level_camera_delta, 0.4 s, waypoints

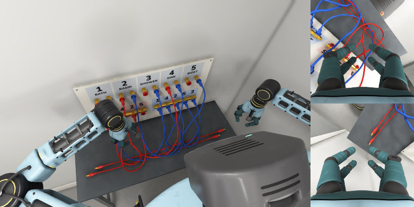R 436 750 440, 0 100 0, -82 0 57, 28, tips 19 -22 131, 19 22 131, -19 22 131, -19 -22 131. L -112 677 316, 12 98 13, -46 17 -87, 28, tips 19 22 131, 19 -22 131, -19 -22 131, -19 22 131. Base. Camera 970, 1 82 58, 100 -1 0

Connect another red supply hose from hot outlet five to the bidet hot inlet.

R482540513501534500501t500500500i500500500m500500500r500500500 L370576451483460511500t500501501i500500500m500500500r500499500 B500500500
